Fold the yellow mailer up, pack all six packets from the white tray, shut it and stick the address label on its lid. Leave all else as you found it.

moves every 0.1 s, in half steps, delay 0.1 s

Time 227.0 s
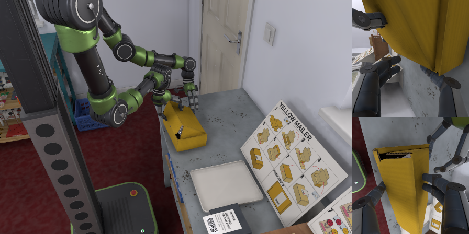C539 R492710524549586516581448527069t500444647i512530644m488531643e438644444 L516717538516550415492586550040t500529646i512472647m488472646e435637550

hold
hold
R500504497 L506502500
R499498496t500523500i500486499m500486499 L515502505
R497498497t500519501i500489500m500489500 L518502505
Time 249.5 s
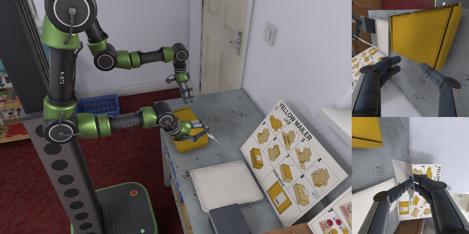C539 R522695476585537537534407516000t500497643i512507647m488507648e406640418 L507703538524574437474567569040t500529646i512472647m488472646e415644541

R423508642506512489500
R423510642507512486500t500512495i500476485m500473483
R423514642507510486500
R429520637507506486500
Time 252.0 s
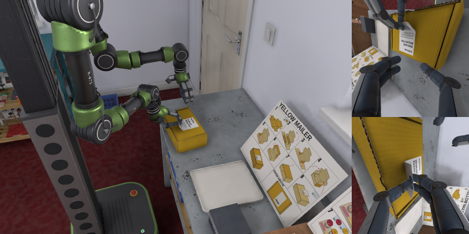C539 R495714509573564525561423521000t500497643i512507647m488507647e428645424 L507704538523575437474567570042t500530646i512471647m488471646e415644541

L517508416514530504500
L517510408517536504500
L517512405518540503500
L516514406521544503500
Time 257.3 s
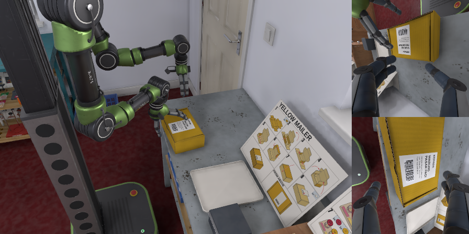C539 R490716504542589515584455530126t500425645i512575646m488574646e431645431 L500694548510577437489564576060t500540646i512462647m488462646e414644543

R537532505488500532500 L408452613485470498500
R524536503 L394452601486474496500
R511538501 L404460576490478498500
R504542499 L432472547
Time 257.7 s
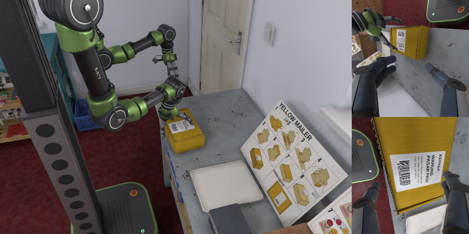C539 R495721505530595510590469532126t500425645i512575646m488574647e439645440 L486687565522572434479570568060t500540646i512462647m488462646e406645542

R500536497 L463486519497494500500
R500524497
hold
Ri500497501
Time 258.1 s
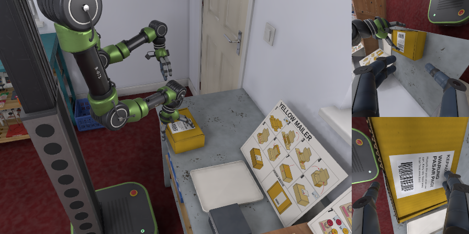C539 R495725505531595511589467532126t500425645i512577645m488576645e439645441 L481685567524571433477571567060t500540646i512462647m488462646e404645541

R502508499
Ri500495502m500496502
hold
Rm500495502
Ri500494503m500494503
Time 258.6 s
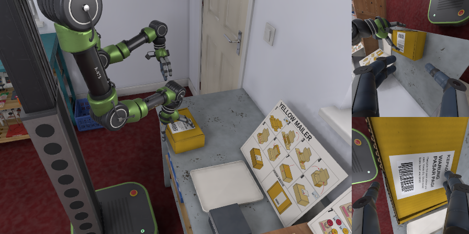C539 R495725505532594511589467531126t500425645i512577645m488577645e439645440 L481685567523571433477571567060t500540646i512462647m488462646e404645542

R500498497
R499484496498498507500i500493503m500493503
R492476515i500493503
R480478553m500494502
R476494572m500496501
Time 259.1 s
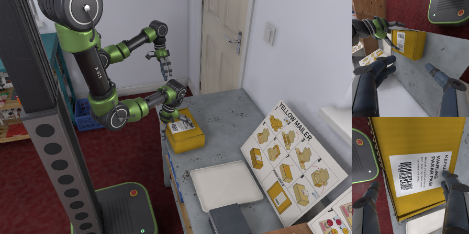C539 R494723507529595511589469532126t500425645i512571648m488571648e440645441 L482685567523571433477571567060t500540646i512462647m488462646e404645542

R481518560i500502499m500502499
R489530533i500504498
R496526511m500504498
R497508500m500501500
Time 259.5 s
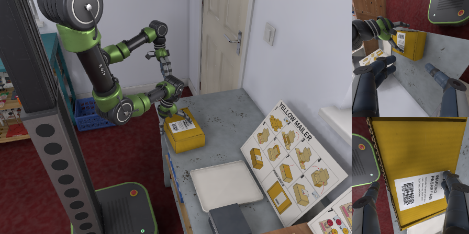C539 R492725515530595511589468532126t500425645i512577645m488577645e443644446 L481685567523571433477571567060t500540646i512462647m488462646e404645541

R497486497
R475478490500498503500i500496502m500496502
R436480476i500495502m500495502
R420498469i500498501m500497501
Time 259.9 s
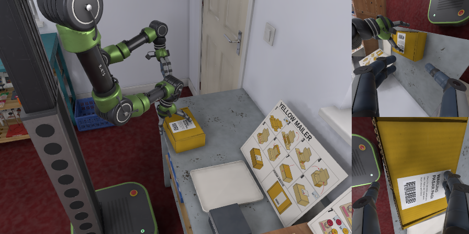C539 R489723514529595511589469532126t500425645i512574646m488575646e440644444 L482685567523571433477571567060t500540646i512462647m488462646e404645542

R435520475m500499500
R466530485
R489526494m500501500
R497508497
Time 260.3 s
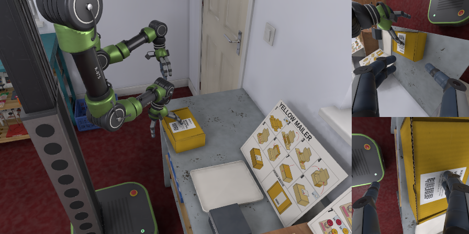C539 R481725511530595511589468532126t500425645i512577645m488577645e437645439 L481685567524571433477571567060t500540646i512462647m488462646e404645541

R497486497m500496502
R506476479i500495502
R516476446i500495502m500495502
R521494431i500498501m500498501
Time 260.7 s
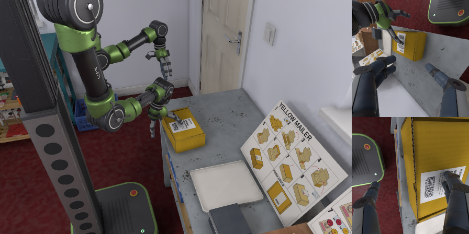C539 R482723509529595511589469533126t500425645i512574647m488574647e435645437 L482685567523571433477571567060t500540646i512462647m488462646e404645542

R516518443
R510530469i500501500m500501500 L497498497
R505526490
R502508496m500499500
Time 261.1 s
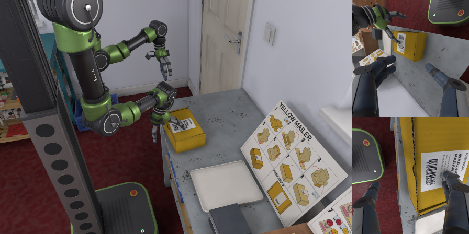C539 R484725502530595512589468533126t500425645i512577646m488577646e434645434 L481685567524571433477571567060t500540646i512462647m488462646e404645542

R500488497i500497501m500496501
R478478490i500495501
R439480476i500495502m500495502
R421496471i500498501m500498501
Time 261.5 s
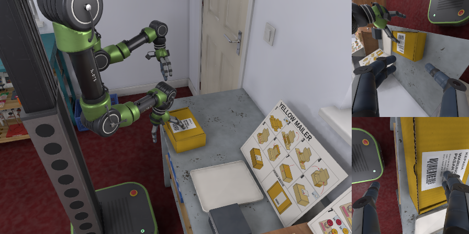C539 R482723501529595511589469533126t500425645i512573647m488574646e432645432 L482685567523571433477571567060t500540646i512462647m488462646e404645542

R436520476i500501500
R465530488m500501500
R488526495
R496508498
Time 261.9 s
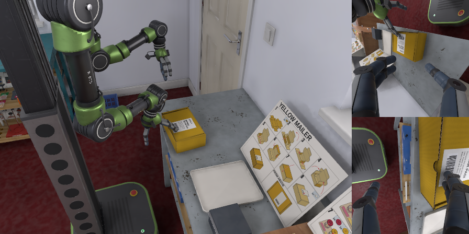C539 R474726498530595511589468532126t500425645i512577645m488578645e429645427 L481685567524571433477571567060t500540646i512462647m488462646e404645542

R497486497i500496502m500496502
R493476517i500494502m500494502
R480478550i500494502m500494502
R476494566i500497501m500497501
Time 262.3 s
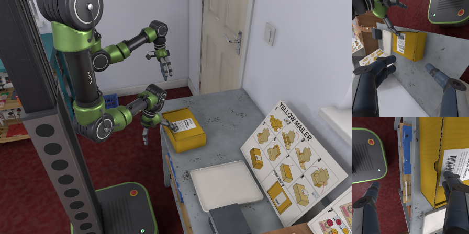C539 R473724500529595511589469533126t500425645i512573647m488573647e429645427 L482685567523571433477571567060t500540646i512462647m488462646e404645542

R480518553i500501500m500501500
R490530528
hold
R498516501
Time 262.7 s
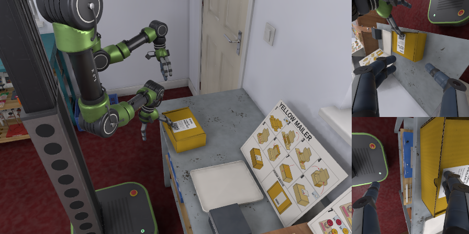C539 R471726507530595511589468532126t500425645i512578645m488578645e432645432 L481685567523571433477571567060t500540646i512462647m488462646e404645542

Ri500496502m500496502
Ri500494502m500494502
Ri500493503m500493503
Ri500492503m500492503
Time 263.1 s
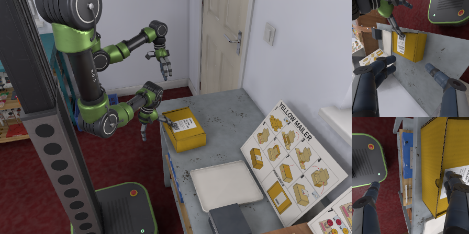C539 R471726507531594512589466532126t500425645i512578645m488579645e432645431 L481685567523571433477571567060t500540646i512462647m488462646e404645542

Rm500491503
Ri500491504m500490504
R500500497i500491504m500490504
R499482498i500490504m500489504
R511474504i500490504m500489504
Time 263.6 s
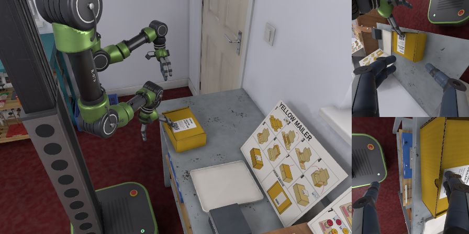C539 R471726507531594512589466532126t500425645i512576646m488576646e432645431 L482685567523571433477571567060t500540646i512462647m488462646e404645542

R532476515497500505500i500490503
R541494520i500494502m500494502
R533522516i500503499m500503499
R518536508i500506498m500506498
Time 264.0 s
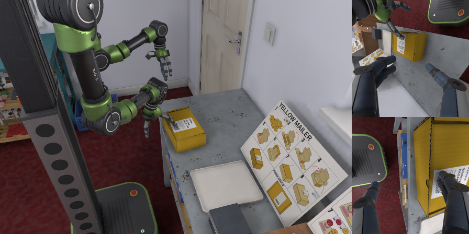C539 R476724510529595511589469532125t500425645i512568649m488568649e434645436 L482685567523571433477571567060t500540646i512462647m488462646e404645542

R504532502i500507498m500507498
R500514497
R500486497
R527472506i500495502m500495502
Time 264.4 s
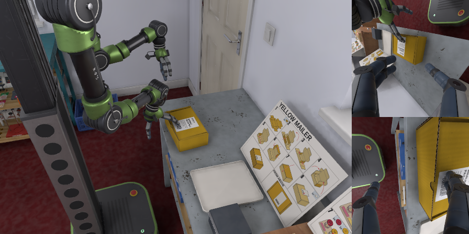C539 R476726510531594511589467532126t500425645i512579645m488578645e435645436 L481685567523571433477571567060t500540646i512462647m488462646e404645542

R572472522i500494502m500495502
R590490530i500497501
R571520523
R536534511 L496512493497500500500
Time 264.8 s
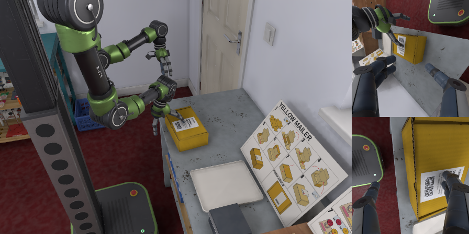C539 R487724514529595511589469532126t500425645i512574647m488574647e440644444 L482685567523571433477571567060t500540646i512462647m488462646e404645542

R511528501 L495536483490502498500
R500510497m500498501 L496560471485502495500
R499486496m500495502 L498574467481502493500
R507474478i500494503m500494503 L499582466481502493500
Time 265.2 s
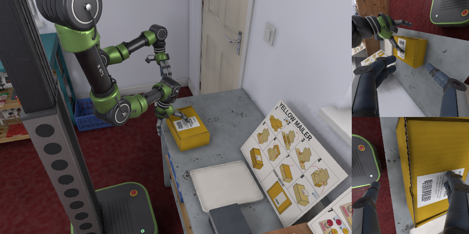C539 R489725515531594511589467532126t500425645i512578645m488578645e441644445 L481692564524566429479575562060t500540646i512462647m488462646e403645541

R518474444i500493503m500493503 L499582466481502493500
R520492432i500497501m500497501 L500580460481504493500
R514522443i500500499m500501500 L500574452481504493500
R505536466i500501499m500502499 L503570446481506493500
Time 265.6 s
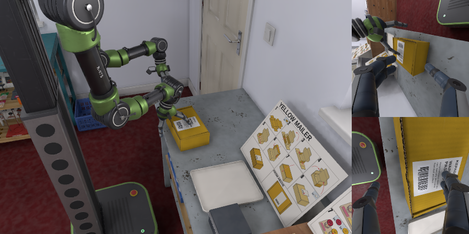C539 R492724507529595511590469532126t500425645i512572647m488572647e439645441 L482705558524557421483582554060t500540646i512462647m488462646e403645541

L506568444482508495500
R499510493i500499501 L511564440485508495500
R499486496m500495502 L517556432489506496500
R475474487i500494503m500493503 L520540435493502498500
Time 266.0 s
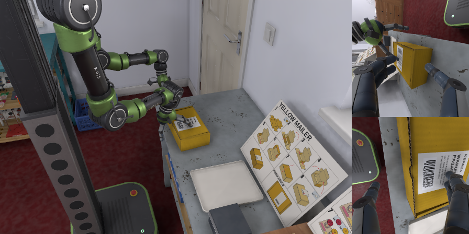C539 R492725506531594511589467533126t500425645i512578645m488578645e438645440 L483715549523548415488588547060t500540646i512462647m488462646e405645542

R431476473i500494503m500493503 L516522449
R409496466i500497501m500497501 L509508465
R422524472i500499500m500501500 L502500475
R457536485i500501499 L500498482
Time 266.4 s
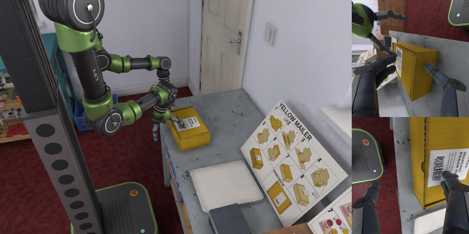C539 R482724501529595510589469532126t500425645i512572647m488572647e433645433 L486718542522547415488588545060t500540646i512462647m488462646e405645541

R485530495
R495520497i500498501
Ri500495503m500494502
Ri500492504m500492503
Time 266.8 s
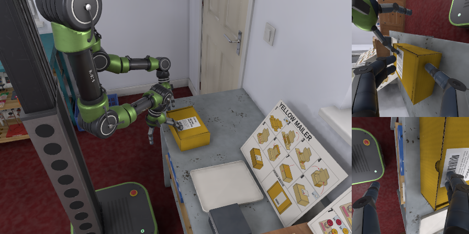C539 R480727501531594511589467532126t500425645i512580643m488581644e432645431 L486718541523547415488588545060t500540646i512462647m488462646e405645541

Ri500490504m500490504
Ri500489505m500489505
Ri500488505m500488505
R499510498i500488505m500487505
R499506498i500487505m500486505
R499496498i500486506m500485506
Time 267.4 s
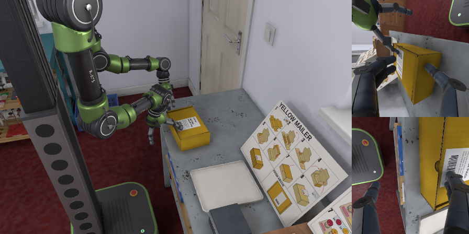C539 R480726501532594512589466531126t500425645i512579645m488579644e431645431 L486718541523547415488588545060t500540646i512462647m488462646e405645541

R497492500i500485506m500485506
R494494505m500485506
R492498509i500487505m500486505
R491502514 L499498498
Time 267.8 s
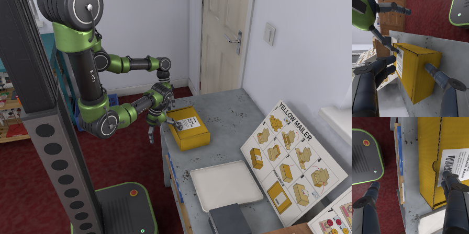C539 R480725502531594511589467532126t500425645i512573647m488572647e432645431 L486718541523547415488588545060t500540646i512462647m488462646e405645541

R492504512i500490503
Rm500491503
Ri500492502
Rm500493502
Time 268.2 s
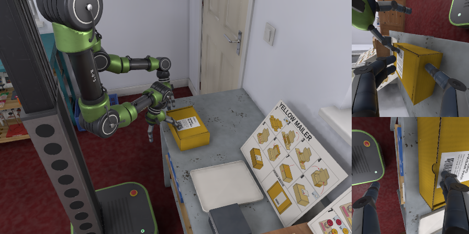C539 R479725503531594511589467531126t500425645i512571648m488571648e432645432 L486718541523547415488588545060t500540646i512462647m488462646e405645541

Ri500493502 Lt500499500
Ri500494502m500494502
Rm500495502
R495498504i500495501 L495490515
R495484504498500504500m500495501 L486474544503500500500
R507478505i500496501m500496501 L477454571507498502500
R527482503 L473438585513496502500
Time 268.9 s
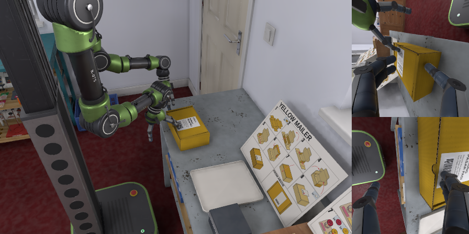C539 R479723504530595510590468531126t500425645i512568648m488568649e432645432 L485715546523548415487588546060t500539646i512462647m488462646e405645542

R535500501i500503499m500503499 L472426583517494504500
R527524497i500506498m500505498 L477418579518494505500
R516532497m500506498 L480412574519494507500
R506526498 L483408571519496507500
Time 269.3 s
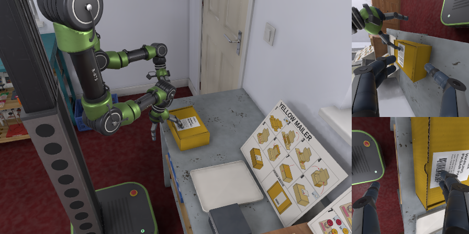C539 R484725504530595510590469531126t500425645i512573647m488573647e435645435 L481703559524556421484583554059t500539646i512462647m488462646e403645541

R500506497i500501500 L483406568521496506500
R500482497500502503500 L483406568519496507500
R507468499i500497502 L486420557517496507500
R520468504m500497501 L491448538
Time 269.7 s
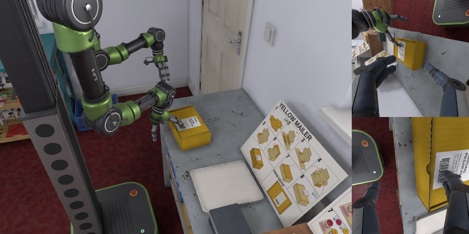C539 R484724504530595510590468530126t500425645i512575646m488575646e434645435 L478689570524565428479576562059t500539646i512462647m488462646e404645542

R543478513
R575492525 L495490504
R582510526
R563528520m500501500
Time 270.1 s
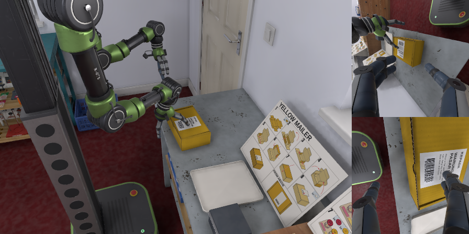C539 R493722507529595510590469530126t500425645i512574647m488573647e440645441 L477686572524567430478574563059t500539646i512462647m488462646e405645543

R532536509
hold
R500504497i500499500
R496482495m500496501
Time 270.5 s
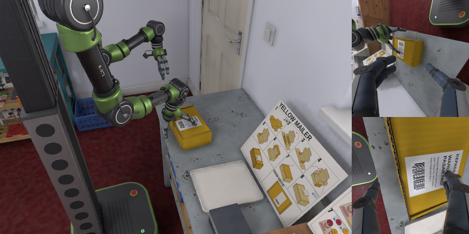C539 R497725509530595511590468530126t500425645i512578645m488578645e442644444 L477686572524567429478574563059t500539646i512462647m488462646e405645543

R496470501i500495501m500495502
R494468511i500495501m500495502
R488480529i500499500m500499500
R481494551i500501500
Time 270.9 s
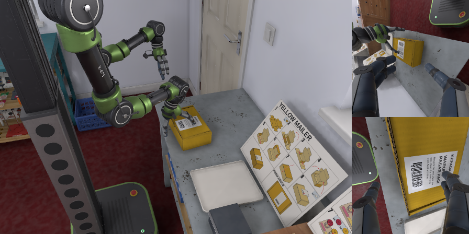C539 R497721510529595510590469530126t500425645i512572647m488573647e442644444 L478686572524567429478574563059t500539646i512462647m488462646e405645543

R479514555m500501500
R486530542
R492536521m500501500
R495526507
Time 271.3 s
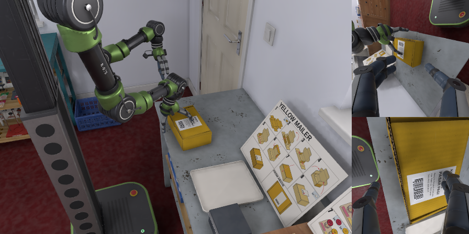C539 R494724517529595510590469530126t500425645i512575646m488575646e445643450 L478686573524567429478574563059t500539646i512462647m488462646e405645543

hold
Rm500497501
Ri500496502m500495502
Ri500495502
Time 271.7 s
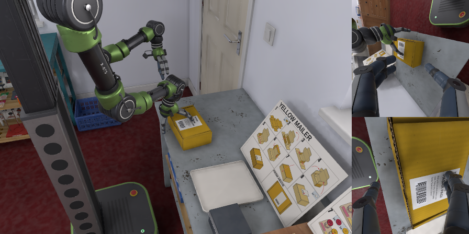C539 R494725517531594511590467530126t500425645i512578645m488578645e445643449 L477686572524567429478574563059t500539646i512462647m488462646e405645543

Ri500494503m500493503
Ri500493503
Ri500492503m500492503
Ri500492504m500491504
R499508496i500491504m500491504
Rm500490504
Ri500491503
R497498497i500490503m500490504 L493496501t500507500i500493500m500493500
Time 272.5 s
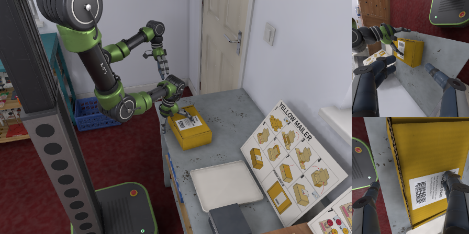C539 R494725518532594511589466529126t500425645i512576646m488576646e444643449 L478686572524567429478574563059t500539646i512462647m488462646e405645543

R496476495m500490504 L480492507t500515500i500485500m500485500
R494448490498496504500i500490504m500489504 L465486515t500523500i500477500m500477500
R487422474502494496500 L453482520t500526500i500475500m500478501
R480408456504492486500i500501500m500501500 L452482518t500524498i500476498m500476498
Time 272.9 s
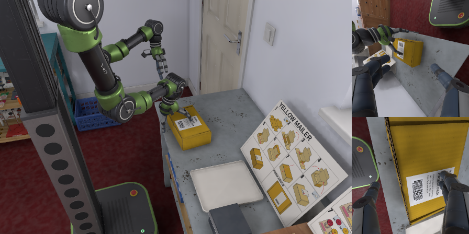C539 R494720517531595511589467531125t500425645i512567649m488567649e443644447 L474685574524567429478574563102t500560646i512441647m488442647e403645542

R467414433507492481500i500506498m500506498 L464486510t500527492i500472492m500472492
R460426418507496478500m500507497 Lt500528486i500471486m500470486
R453436408509498476500i500505498m500505498 Lt500528482i500471483m500470483
R451440405509500474500
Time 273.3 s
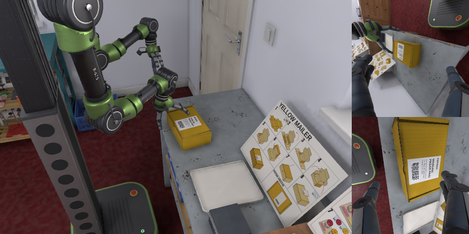C539 R489707506540590516584457532126t500425645i512573647m488573647e432645432 L469683576524567429478574563126t500593634i512409636m488409636e402645541

R449442403509500474500 Lt500510492
R454446415509500476500
R468462440
hold
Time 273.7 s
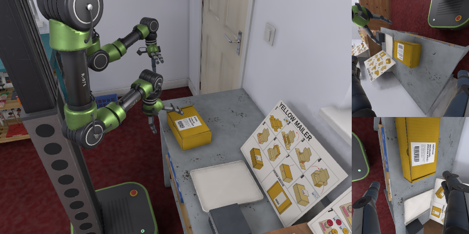C539 R482699493551584520578446530126t500425645i512574647m488574647e421643415 L470683576524567429478574563126t500601628i512399630m488398629e402645542

R494492487
hold
R499500498499500498500
hold
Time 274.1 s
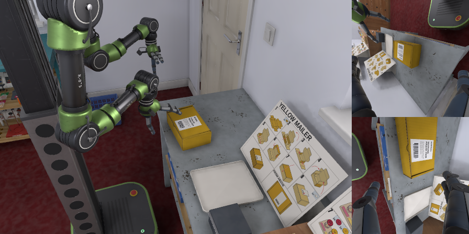C539 R482698492552583520578444530126t500425645i512574647m488574647e420642413 L470683576524567429478574563126t500602628i512399630m488398629e402645542

hold
hold
hold
hold
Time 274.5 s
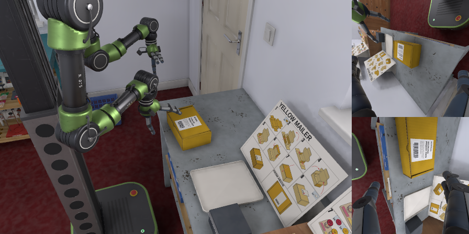C539 R482698492552583520577444530126t500425645i512574647m488574647e420642413 L470683576524567429478574563126t500602628i512399630m488398629e402645542

R497500497
R496500495
hold
hold
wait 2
